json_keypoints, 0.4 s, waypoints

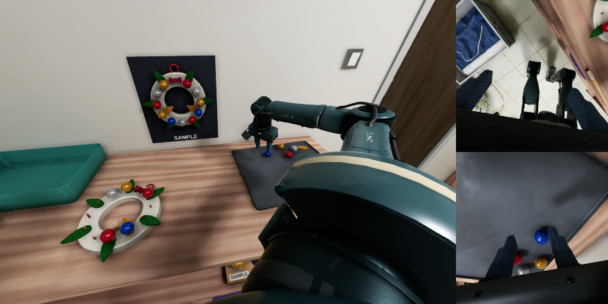R 357 -637 98, -1 -28 -96, 100 -3 0, 46. L 362 206 346, 0 0 -100, 0 -100 0, 110. Base. Head -50 35. Camera 86 -67 504, 53 -63 -57, -77 -64 0
{"right": {"points": [358.2, -604.0, 213.4, 324.0, -636.4, 98.3, 389.8, -638.3, 98.1]}, "left": {"points": [362.0, 206.4, 466.2, 362.1, 141.2, 346.3, 362.0, 271.2, 346.1]}, "base": [0.0, 0.0, 0.000], "head": [-0.874, 0.612]}

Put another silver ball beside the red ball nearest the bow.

{"right": {"points": [303.0, -743.1, 209.9, 270.7, -784.8, 97.2, 336.5, -784.7, 97.5]}, "left": {"points": [361.9, 206.3, 466.3, 362.0, 141.2, 346.3, 361.9, 271.2, 346.2]}}
